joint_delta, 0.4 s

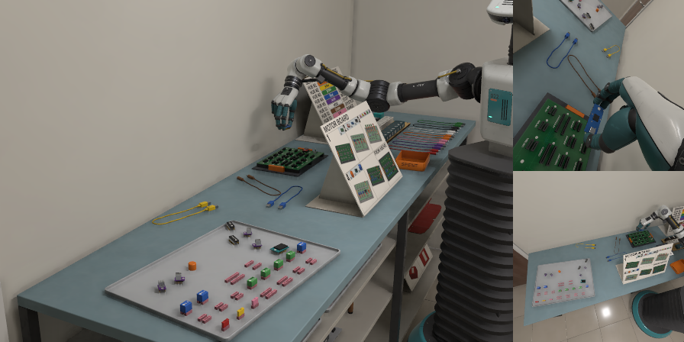R joints 45 65 68 81 -88 -44, 486 -605 166, 7 1 -100, 88 47 7, 49, tips 15 15 125, 23 78 126, 7 79 125, -10 41 61, -21 40 55. Torso joints 280. Base. Camera 1760 1204 722, -51 -80 -31, -84 54 0

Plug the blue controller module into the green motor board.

R412454508469567470485t500505500i501497500m500497500r500500500l500500500 B500500500
